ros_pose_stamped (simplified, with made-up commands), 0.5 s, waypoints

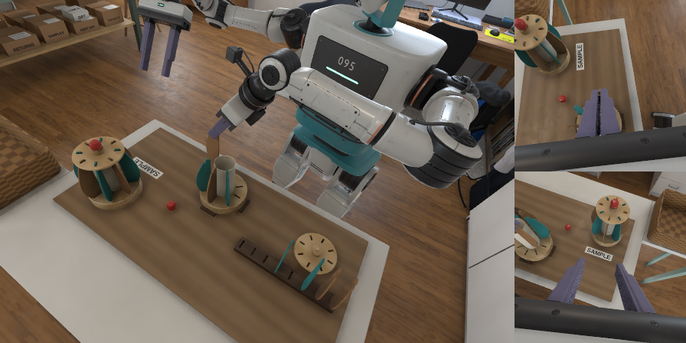R 482 -375 282, 52 25 -81, 44 -90 0, 56. L 469 -132 217, 15 -53 -84, -96 -28 0, 3. Base. Camera 792 270 656, -53 -41 -75, -70 70 11
right_pose: {position: {x: 0.4816, y: -0.3746, z: 0.2817}, orientation: {x: -0.928, y: -0.213, z: -0.297, w: 0.069}}
right_gripper: {position: 0.0558}
left_pose: {position: {x: 0.4695, y: -0.1321, z: 0.2173}, orientation: {x: 0.766, y: -0.576, z: 0.228, w: 0.172}}
left_gripper: {position: 0.0032}
base: {forward: 0.0000, left: 0.0000, turn_left: 0.000}

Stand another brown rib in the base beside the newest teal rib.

right_pose: {position: {x: 0.4815, y: -0.3743, z: 0.2820}, orientation: {x: -0.928, y: -0.213, z: -0.297, w: 0.069}}
left_pose: {position: {x: 0.4904, y: -0.1268, z: 0.1774}, orientation: {x: 0.752, y: -0.594, z: 0.224, w: 0.176}}
left_gripper: {position: 0.0000}
